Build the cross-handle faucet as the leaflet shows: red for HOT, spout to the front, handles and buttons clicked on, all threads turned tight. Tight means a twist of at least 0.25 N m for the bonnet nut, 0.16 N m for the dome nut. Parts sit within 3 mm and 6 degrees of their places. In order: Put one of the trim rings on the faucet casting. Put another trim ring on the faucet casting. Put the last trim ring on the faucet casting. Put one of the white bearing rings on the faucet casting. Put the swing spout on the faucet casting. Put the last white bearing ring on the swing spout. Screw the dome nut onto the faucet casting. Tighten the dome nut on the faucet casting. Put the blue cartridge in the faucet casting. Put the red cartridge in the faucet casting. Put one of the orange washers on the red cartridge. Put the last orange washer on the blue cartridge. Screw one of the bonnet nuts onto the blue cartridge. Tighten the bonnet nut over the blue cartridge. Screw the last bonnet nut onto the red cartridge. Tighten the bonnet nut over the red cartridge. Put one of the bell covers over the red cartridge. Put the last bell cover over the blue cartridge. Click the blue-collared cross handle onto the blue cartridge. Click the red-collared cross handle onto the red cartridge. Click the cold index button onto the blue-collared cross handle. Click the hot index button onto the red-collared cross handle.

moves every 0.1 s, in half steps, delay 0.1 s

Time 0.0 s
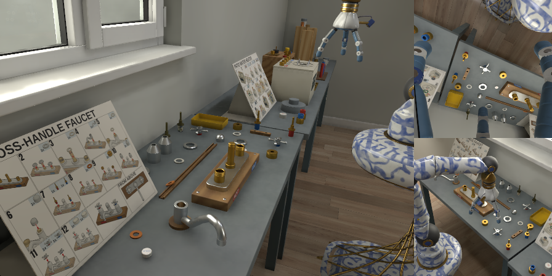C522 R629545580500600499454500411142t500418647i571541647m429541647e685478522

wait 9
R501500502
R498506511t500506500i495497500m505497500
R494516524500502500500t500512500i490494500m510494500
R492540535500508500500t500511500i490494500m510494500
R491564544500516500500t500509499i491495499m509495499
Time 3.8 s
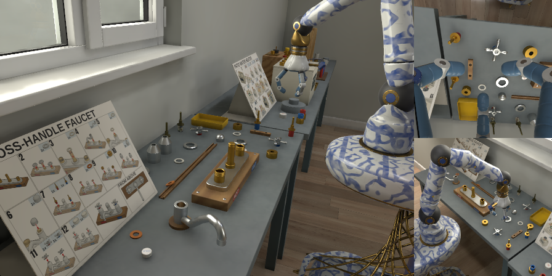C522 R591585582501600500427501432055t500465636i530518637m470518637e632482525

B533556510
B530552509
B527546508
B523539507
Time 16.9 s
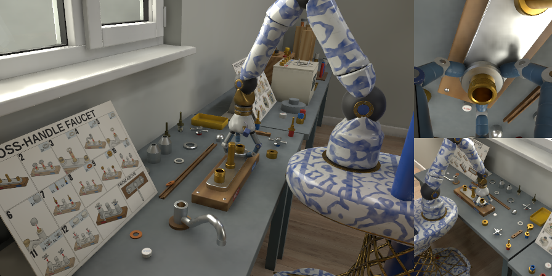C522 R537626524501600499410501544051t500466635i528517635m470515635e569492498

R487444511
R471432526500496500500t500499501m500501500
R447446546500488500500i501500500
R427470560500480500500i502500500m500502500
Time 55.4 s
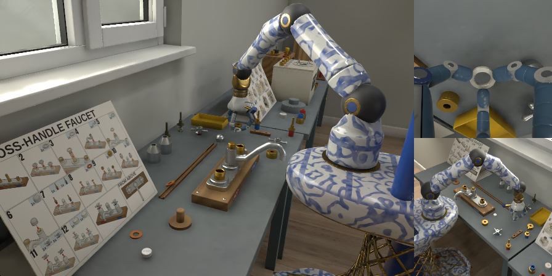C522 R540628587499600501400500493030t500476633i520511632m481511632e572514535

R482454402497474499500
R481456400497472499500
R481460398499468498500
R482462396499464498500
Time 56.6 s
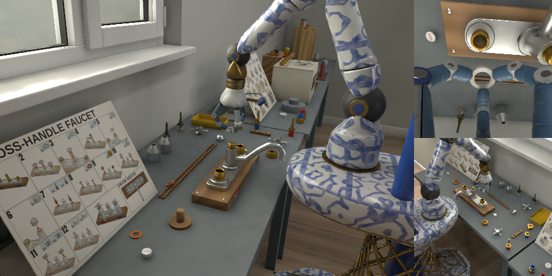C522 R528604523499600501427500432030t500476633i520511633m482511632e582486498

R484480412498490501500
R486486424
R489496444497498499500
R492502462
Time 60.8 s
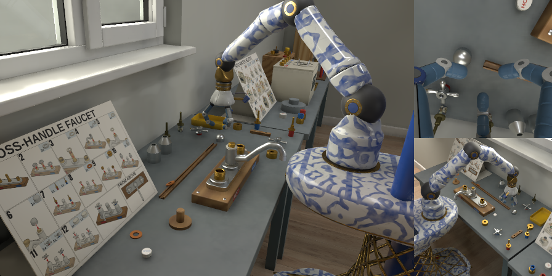C522 R522618570500600499446499416046t500469633i527515633m473515633e570508528

R497524531
R498514516
hold
hold
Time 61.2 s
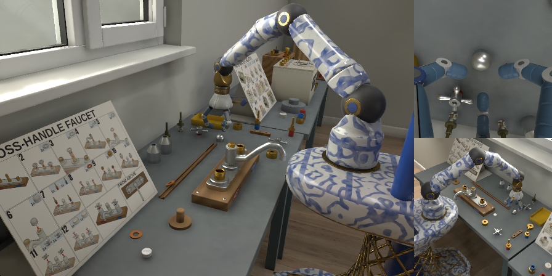C522 R522625579500600500446500416046t500469633i527515633m473515633e568514533

hold
R504516500
R508534503500498500500
R508546503
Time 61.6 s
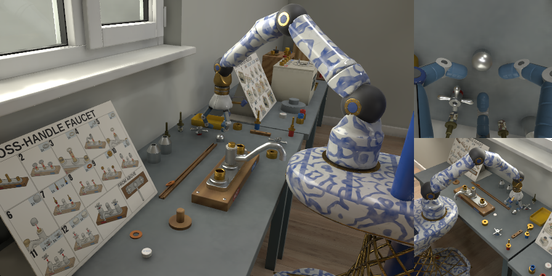C522 R522626579500600500446500416046t500469633i527515633m473515633e568514533

R505550502
R502542499
R502528499
R500514500
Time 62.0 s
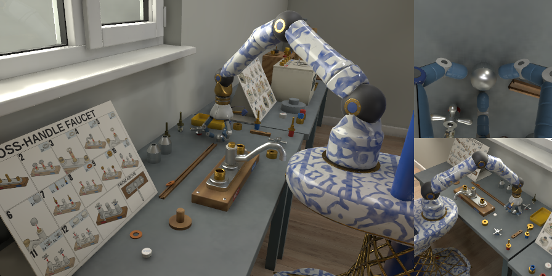C522 R523636580500600500447500416046t500469633i527515633m473515633e567520536

R500504500
hold
hold
hold
R500500500t500501500i497499500m502499500
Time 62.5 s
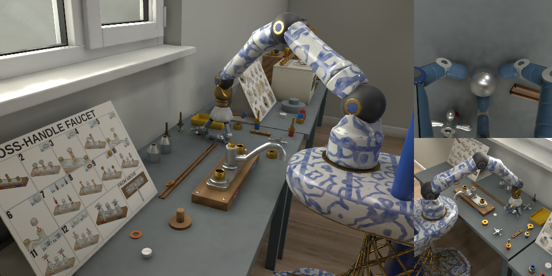C522 R523637580500600500447500416046t500469633i527515633m473515633e566521536

Rt500504500i495497500m504498500
hold
Rt500503500i496497500m504498500
Rt500505500i495497500m504497500
Ri498499500m504497500
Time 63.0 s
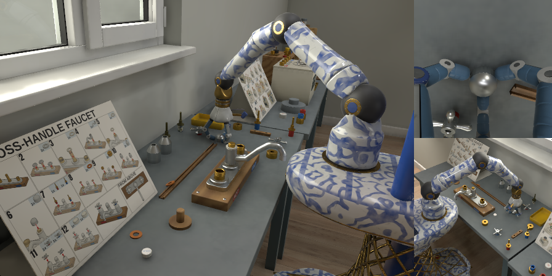C522 R523637580500600500447500416037t500473632i522513633m477513633e566521536

Rt500504500i501500500m504498500
Rt500500499i497498498m502499499
Rt500502498i493496496m505497497
Rt500503497i491495495m506496495
R499496498i493496496m506497496
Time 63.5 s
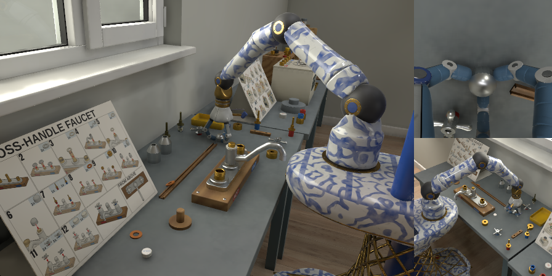C522 R523637580500600500447500415032t500475632i520511633m480512633e566521536

R501482491i494497497
R501464480
R501450459500494500500
R502442437500488500500
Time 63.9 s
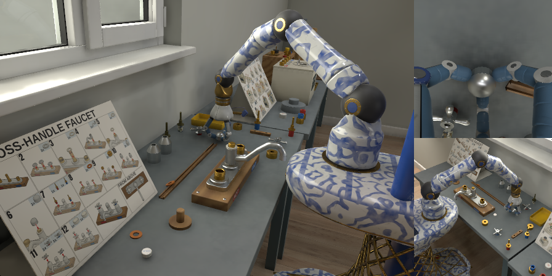C522 R523634578500600500447500416031t500475632i519511632m480511632e567517535

R504442421499476498500t500505498i493496496m507497496
R504444411499466498500i492495496m508496496
R504448404499456498500t500506498
R504452402499450498500
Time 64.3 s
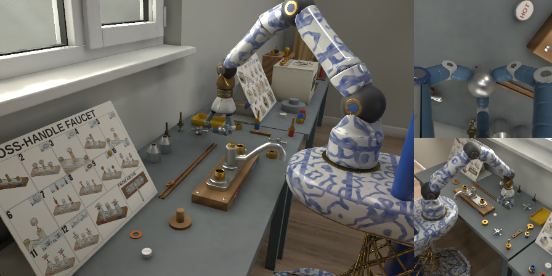C522 R523624565500600501458500409030t500475632i519511632m480511632e571504525

R503456401497444499500i491495495
R504458398497440499500
R504458398499440498500
R503460396499440498500
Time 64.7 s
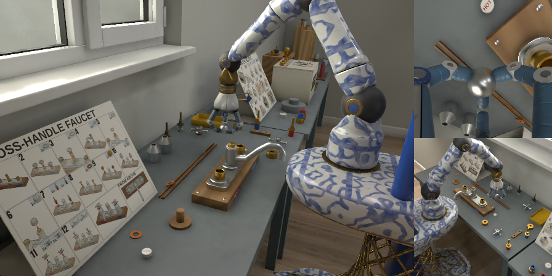C522 R524613542499600501499501400030t500476632i519511632m480511632e577494514

R503464396497444499500
R504466398497450499500
R504468398497460499500
R503470401499468498500
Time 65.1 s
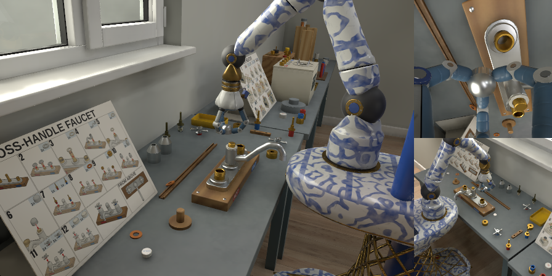C522 R525606523499600501535501406030t500476632i519511632m480511632e583487503

R503476411499480498500
R502484426497490499500
R501494446
R500500461498498501500
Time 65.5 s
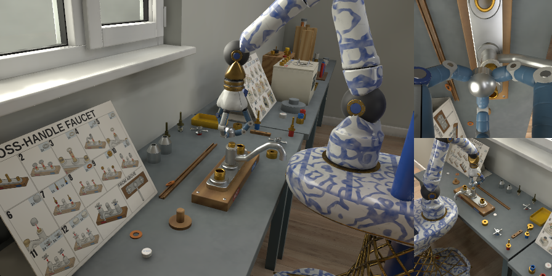C522 R525600502500600501553501415030t500476632i519511632m480511632e587484495

R501502480
hold
R500498500
hold
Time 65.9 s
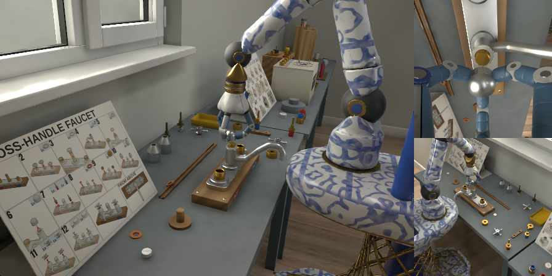C522 R525600496500600500554500416030t500476632i519511632m480511632e587483493

hold
hold
R506506511
R512514519501500502500
R512520519
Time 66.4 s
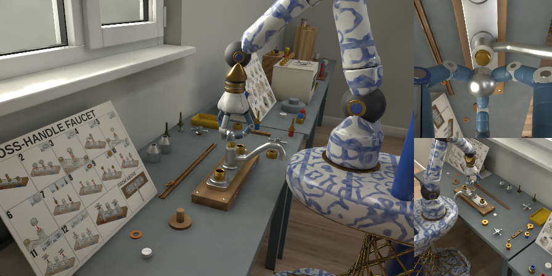C522 R525600497500600500554500416030t500476632i519511632m480511632e587483494

R509520514499500503500
R504516509
R502512506
R503512501
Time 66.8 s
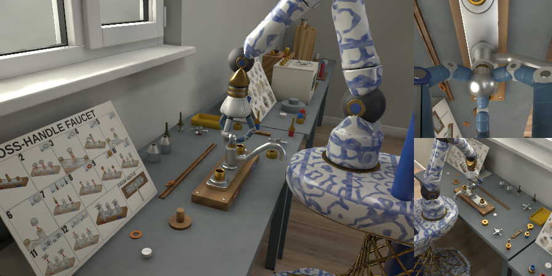C522 R527604500498600500554501416030t500476632i519511632m480511632e586484496

R502510499502500499500
R500506500
hold
hold
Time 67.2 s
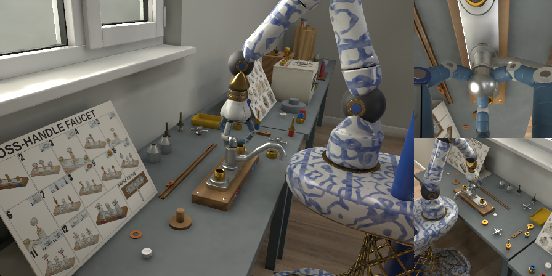C522 R528607500498600500554501416030t500476632i519511632m480511632e585485496

R500500500500526500500t500506497i493495496
R499498498500556500500
R499498498499584503500
R499500498499602503500
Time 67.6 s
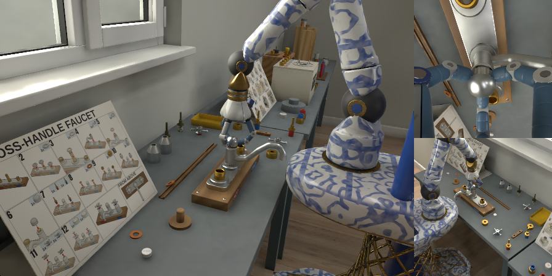C522 R528607500499600501537501407030t500475632i519510632m480511632e584484495

R499500498498610501500
R497498499500612500500
R497498499500612500500
R497500499498610501500
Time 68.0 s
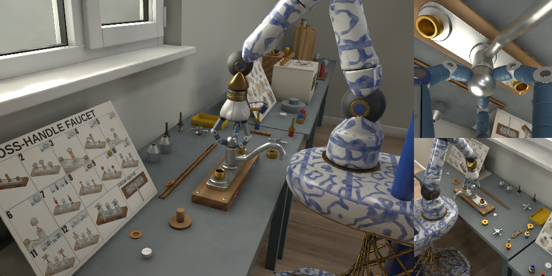C522 R527607500499600502461501408030t500475632i519510632m480511632e583484492

R497500499498612501500
R497498499500612500500
R497498499500612500500
R497498499500612500500
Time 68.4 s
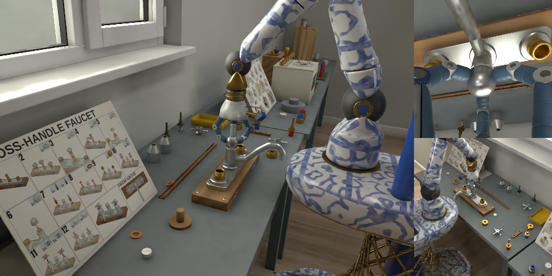C522 R527607500501600502406501466030t500475632i519510632m480511632e582484489

R497498499501610502500
R497500499501610502500
R497498499498612501500
R497498499498612501500
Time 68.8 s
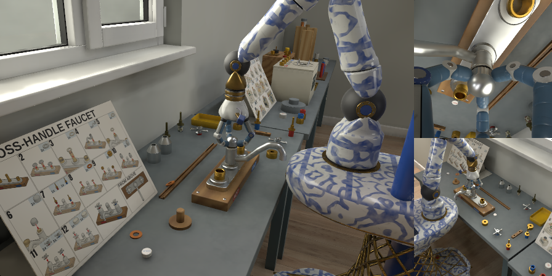C522 R527607501502600501411501546030t500475632i519510632m480511632e580485487

R497500499500612500500
R497498499500612500500
R498498501500612500500m508495495
R500500500501612502500
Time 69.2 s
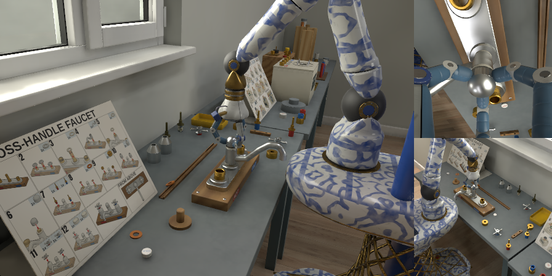C522 R527607501502600499473502596030t500476632i519511632m480511632e579485484

R499500498501612502500
R499498498500612500500
R499498498498612501500e496500478
R499500498498612501500
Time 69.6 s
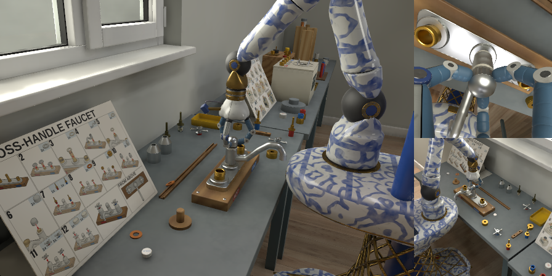C522 R527607501501600498552501585030t500476632i519511632m480512632e579485481

R499500498500612500500
R499498498500608500500
R499498498500592500500
R499500498500572500500
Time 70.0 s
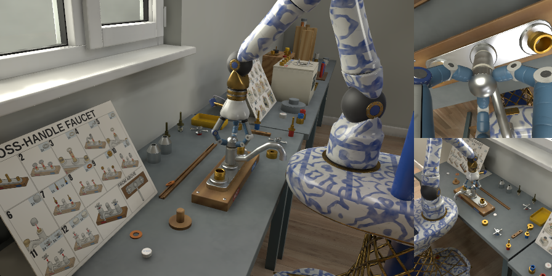C522 R528607501499600498598501521030t500476632i520511632m480512632e579485477

R499500498500540500500
hold
hold
Rt500504498i493496497m505495497
